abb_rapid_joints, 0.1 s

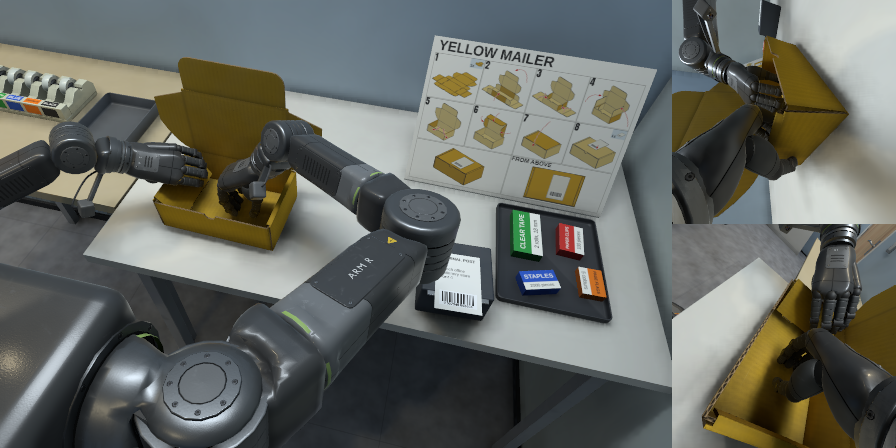R joints 81 30 -91 84 104 -53 -43, 497 -37 18, 0 -2 -100, 4 100 -2, 23, tips 15 28 124, 21 65 126, 4 66 126, -13 66 122, -28 68 109. L joints 43 40 -47 106 63 -46 -58, 532 94 44, 63 -10 -77, 1 99 -12, 34, tips 15 -23 124, 21 -72 125, 4 -71 126, -12 -71 122, -28 -73 109. Torso joints 253. Base. Camera -53 -335 712, 63 12 -77, 22 -97 3
T_ROB_R: MoveAbsJ [81.3,30.1,-90.8,83.6,103.5,-52.8,-43.3], vmax, fine, tool0;
T_ROB_R: g_MoveTo 22.9;
T_ROB_R: Set_thumb [14.7,27.9,123.9];
T_ROB_R: Set_index [21.2,65.4,126.0];
T_ROB_R: Set_middle [3.8,66.2,125.6];
T_ROB_R: Set_ring [-12.8,66.2,121.7];
T_ROB_R: Set_little [-27.9,68.1,109.2];
T_ROB_L: MoveAbsJ [43.3,40.1,-47.0,105.5,63.3,-46.3,-57.9], vmax, fine, tool0;
T_ROB_L: g_MoveTo 33.8;
T_ROB_L: Set_thumb [15.1,-22.5,124.4];
T_ROB_L: Set_index [21.2,-71.7,125.4];
T_ROB_L: Set_middle [3.9,-70.9,125.5];
T_ROB_L: Set_ring [-12.1,-70.7,121.8];
T_ROB_L: Set_little [-27.6,-72.9,109.5];
Set_torso [253.0];
Set_base [0.0,0.0,0.0];

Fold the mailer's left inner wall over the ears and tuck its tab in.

T_ROB_R: MoveAbsJ [81.0,29.9,-91.3,83.4,103.0,-52.7,-43.2], vmax, fine, tool0;
T_ROB_R: g_MoveTo 25.9;
T_ROB_R: Set_thumb [14.7,27.8,123.9];
T_ROB_R: Set_index [21.6,71.2,127.3];
T_ROB_R: Set_middle [3.7,66.1,125.0];
T_ROB_R: Set_ring [-12.8,66.9,121.8];
T_ROB_R: Set_little [-28.0,68.4,109.2];
T_ROB_L: MoveAbsJ [45.9,38.6,-50.0,106.4,55.1,-52.1,-54.8], vmax, fine, tool0;
T_ROB_L: g_MoveTo 28.7;
T_ROB_L: Set_thumb [15.1,-27.0,123.9];
T_ROB_L: Set_index [21.3,-69.3,125.3];
T_ROB_L: Set_middle [3.9,-69.0,125.5];
T_ROB_L: Set_ring [-12.1,-66.9,121.8];
T_ROB_L: Set_little [-27.6,-69.5,109.5];
Set_base [0.0,0.1,0.0];
